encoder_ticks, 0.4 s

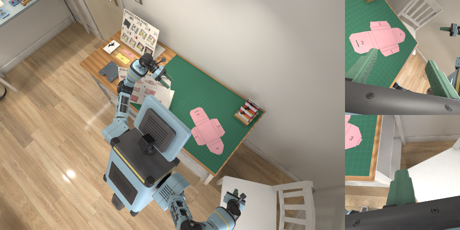R joints 51 147 -59 127 -163 -26 87, 346 -510 995, 64 21 -74, 31 -95 0, 0. L joints 113 49 -33 90 -61 93 8, 513 230 1209, 14 -83 -53, -76 -44 49, 80. Torso joints 360. Base. Camera 62 -370 2399, 24 33 -91, 72 -69 -6
2625,3718,1379,3497,189,1751,3033,0,3330,2600,1673,3072,1356,3101,2145,80,360,0,0,2048

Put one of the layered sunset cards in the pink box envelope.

2625,3716,1378,3496,188,1750,3032,0,3331,2599,1672,3074,1356,3100,2146,80,360,8,-60,1980
